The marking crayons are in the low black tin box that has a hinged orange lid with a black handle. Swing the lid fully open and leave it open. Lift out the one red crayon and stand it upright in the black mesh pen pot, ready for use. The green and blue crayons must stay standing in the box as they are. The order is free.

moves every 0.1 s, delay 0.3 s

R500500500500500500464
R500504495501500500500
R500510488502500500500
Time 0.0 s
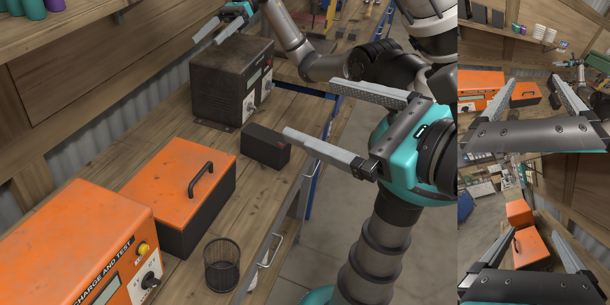C539 R484596475437533430435526571080e562628504 L522562346439519577568463563080e576616295

R499518478504500500500
R499526469506500500500
R500532462507499500500
R500534459508499500500
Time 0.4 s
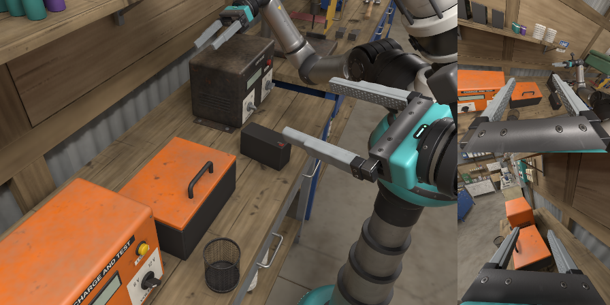C539 R484599472437535430435525571056e563629504 L522562346439519577568463563080e576616295

R499535458509499499500
R499535458511499499500
R498533462513499500500
R498530468516499500500
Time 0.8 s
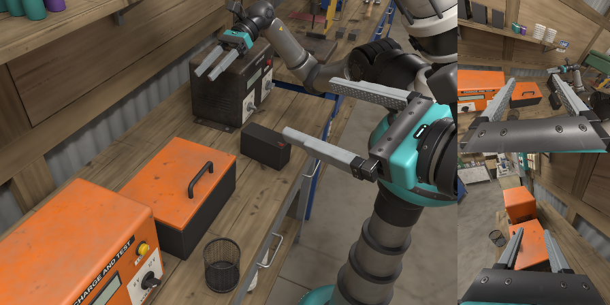C539 R483612455438543434434517573044e566635501 L522562346439519577568463563080e576616295

R498525476518499500500
R498520481518499500500
R499518482518499499500
R501518481518499499500
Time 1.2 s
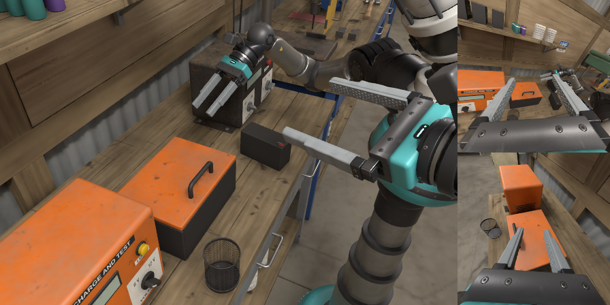C539 R482626440439556445433501575044e565634502 L522562346439519577568463563080e576616295

R502517483517499499500e473457505
R503515487514500499500e474477496
R503512490512500499500e475504486
R504513487512499499500e472524475
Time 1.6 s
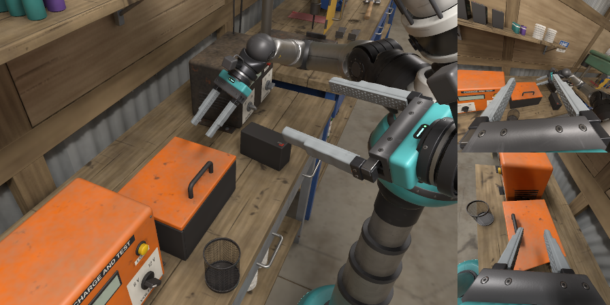C539 R481634432440570461433481571044e556618506 L522562346439519577568463563080e576616295

R506516482515499499500
R509518479518499500500
R511517479519499500500e465517457
R513517481519499499500e467506460
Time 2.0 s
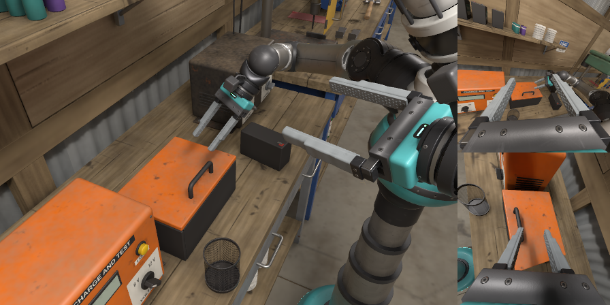C539 R483639427441577476432469566044e545617501 L522562346439519577568463563080e576616295

R514517483519499499500e470498463
R516516484518499499500e471487466
R515514487515499499500e473472473
R514513491514499498500e474461476
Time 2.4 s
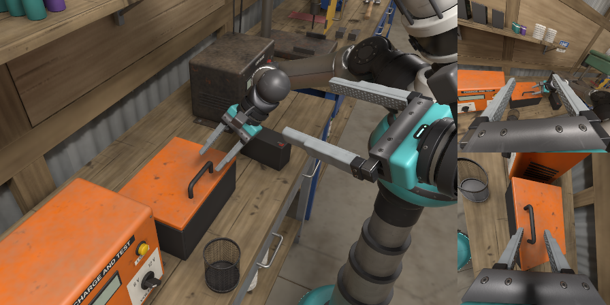C539 R487646418441581497431452554044e530625484 L522562346439519577568463563080e576616295

R513512494513500498500e477462476
R511509495511500499500e483470475
R507506497507500499500e490481484
hold
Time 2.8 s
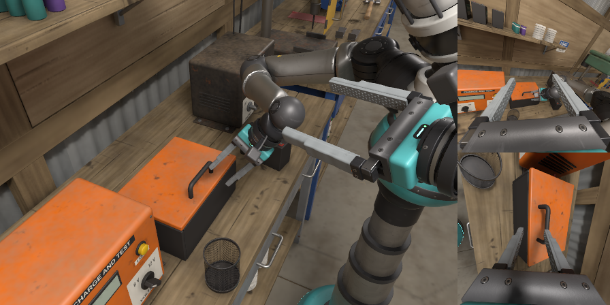C539 R493651412442580515430441541044e517615471 L522562346439519577568463563080e576616295

hold
hold
R495506502e501497503
R489512504e501492507
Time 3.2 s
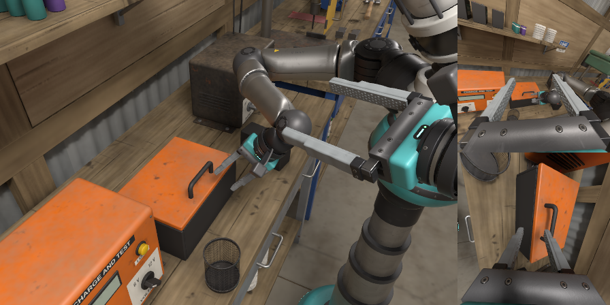C539 R495653411442578522430438536044e513606464 L522562346439519577568463563080e576616295

R485515506e501490508
R483517506e501491507
R484516506
R486514505
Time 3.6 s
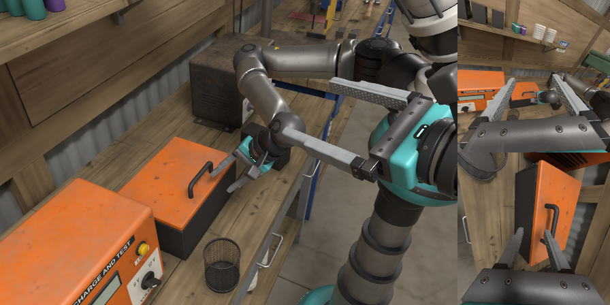C539 R492657413442579522430438536044e513604465 L522562346439519577568463563080e576616295

R491508503
R495502501
R498494501
R498488501
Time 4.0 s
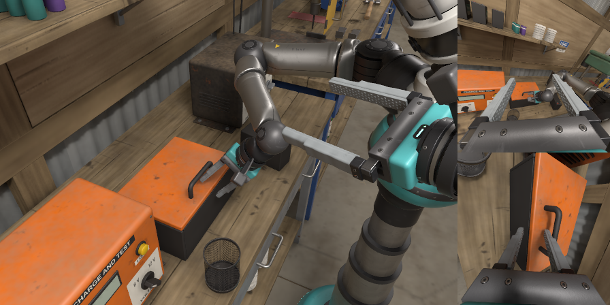C539 R486663415442579522430438536044e514603468 L522562346439519577568463563080e576616295

R496481502
R494476503
R490473504500500501500
R487470506501500502500
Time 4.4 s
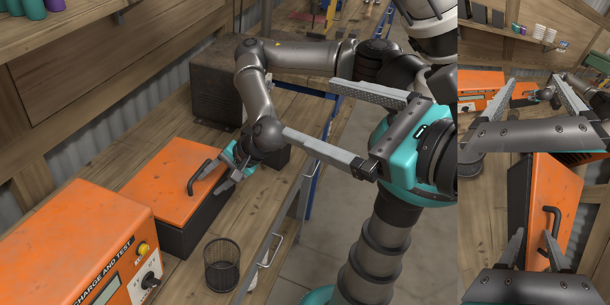C539 R485660415443579522429439536044e514602469 L522562346439519577568463563080e576616295

R485469507
R483469507501500502500
R482469508
R482469508
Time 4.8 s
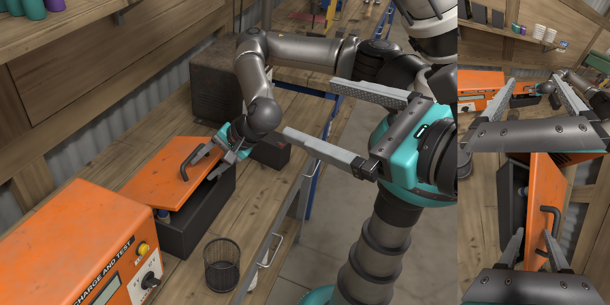C539 R481648418442578522430438536044e515597472 L522562346439519577568463563080e576616295

R481469509501500502500
R478468511
R475469512501500502500e504485505
R472471514501500503500
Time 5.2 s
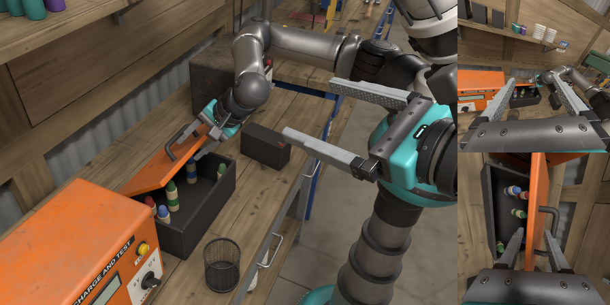C539 R473636421441577523431437535044e516591475 L522562346439519577568463563080e576616295

R468475516501500503500
R465479518501500502500
R462483518501500502500
R462487519501500503500
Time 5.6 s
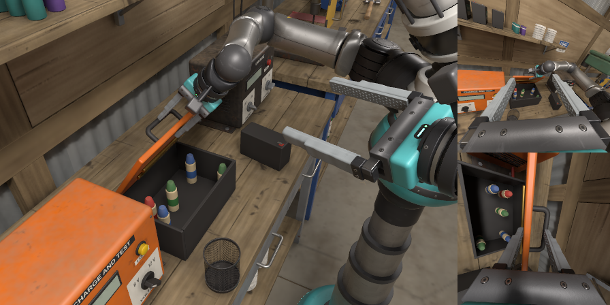C539 R462623427439575524433434535044e518585477 L523562346439519577568463563080e576616295

R463491518501499503500
R465494517501499502500
R473497513501500502500
R482500509
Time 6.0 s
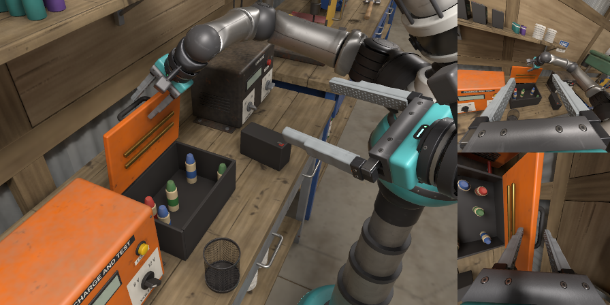C539 R447616435437574525434433534044e519584478 L522562346439519577568463563080e576616295

R488501506
R492500504
R492501504
R492501504501500502500
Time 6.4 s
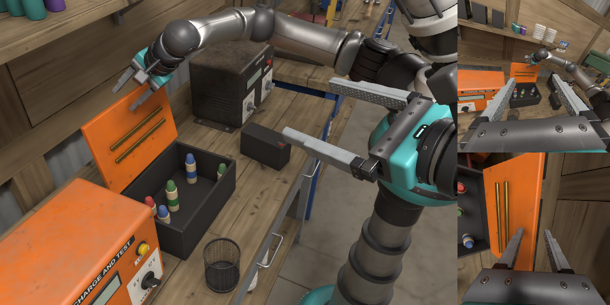C539 R437615440436573525435431533045e518584476 L522562346439519577568463563080e576616295

hold
hold
R500499500498503503503
R509498496496505503500
R523498488494508502500
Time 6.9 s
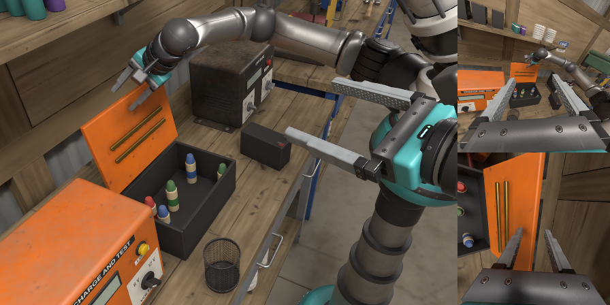C539 R436615440437573525434432533046e517584476 L523562346439519577568463563080e576616295

R532497482492511503500
R527502482490512503500
R517511485489513503500
R509517487489514503500
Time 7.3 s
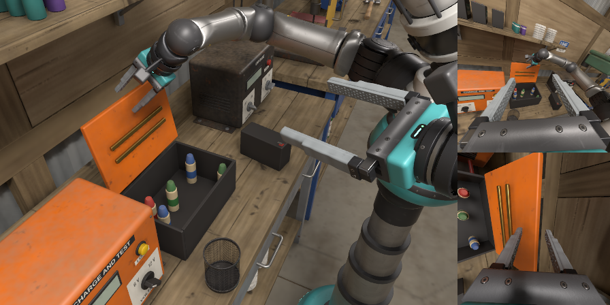C539 R441614438437573525439432541049e518584477 L522562346439519577568463563080e576616295

R505519488489514504500
R503519488489514504500
R502520489489514504500
R502520489490514504500
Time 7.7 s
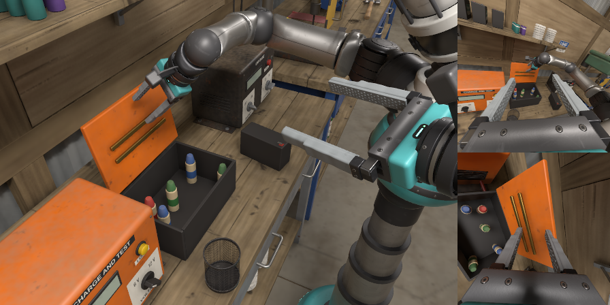C539 R449618431437573526452437562049e517586475 L522562346439519577568463563080e576616295

R502521488489514504500
R502520488489513504500
R502520489489514504500
R502519489489514504500
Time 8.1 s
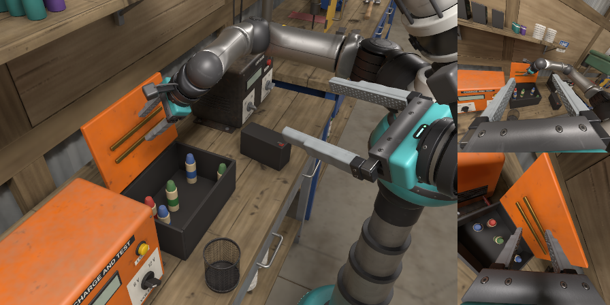C539 R450626426438573528471446579049e515590471 L522562346439519577568463563080e576616295

R503520488489514504500
R503520489490514504500
R502520489490514504500
R502520489489513504500
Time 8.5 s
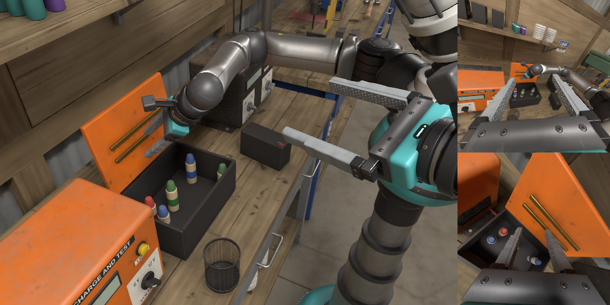C539 R451635421439574528492458591049e513596467 L522562346439519577568463563080e576616295

R502520489489513504500
R502520488489514504500
R502520488489514504500
R503520488489513504500
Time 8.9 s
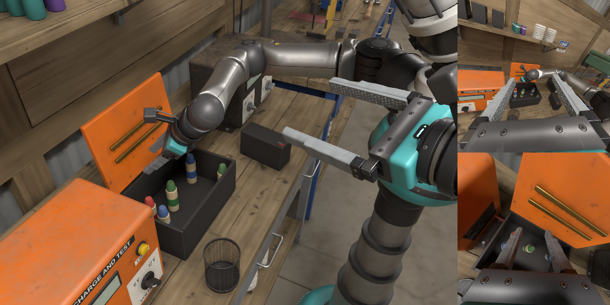C539 R452643416440575529513473595049e512601462 L522562346439519577568463563080e576616295

R502519490490513504500
R502515491492511503500
R501510493494507502500
R501505497497504501500
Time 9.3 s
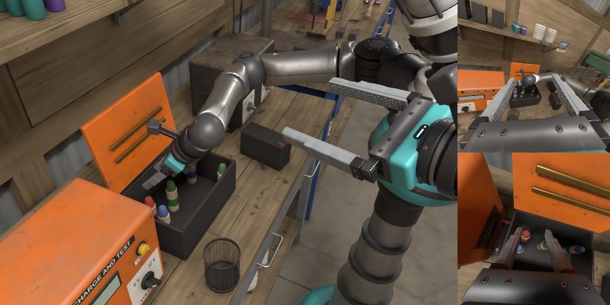C539 R453652411441575529534490594049e511608458 L522562346439519577568463563080e576616295

hold
hold
hold
R497509501
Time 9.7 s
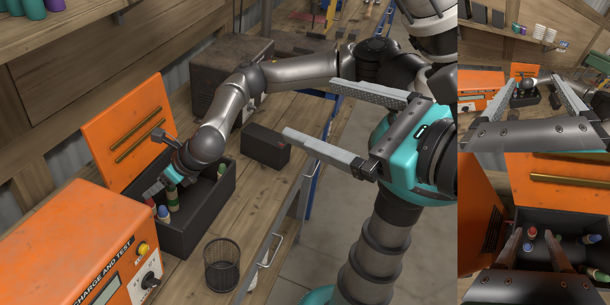C539 R453657408442576529545500589049e511611455 L522562346439519577568463563080e576616295

R494518503
R492525504
R492526504
R493524503
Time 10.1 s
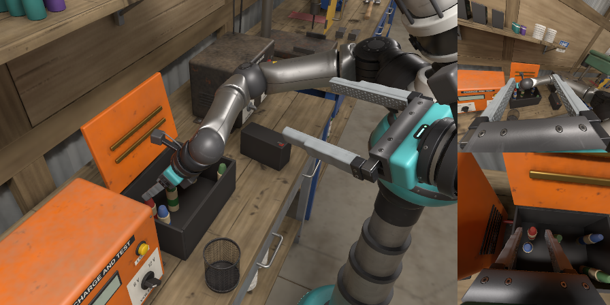C539 R452659409442576530545500589049e512612454 L522562346439519577568463563080e576616295

R494519503
R497511502
hold
hold
